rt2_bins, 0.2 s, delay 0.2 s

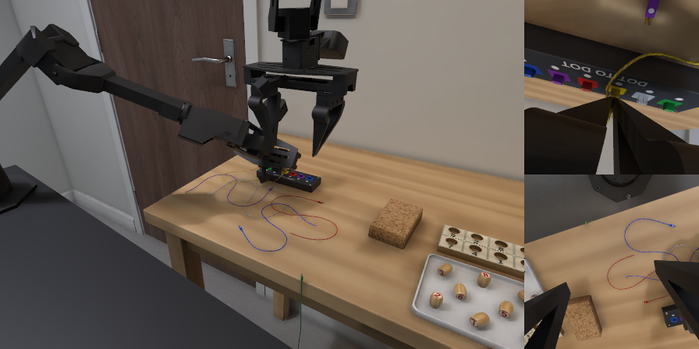R 341 -122 206, -1 -2 -100, -3 100 -2, 66. L 551 42 40, 77 3 -64, -5 100 -1, 3. Camera -28 -357 383, 69 55 -46, 61 -79 -2

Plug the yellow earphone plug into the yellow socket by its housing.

0 128 128 128 128 128 128 0 128 127 128 127 128 126 202
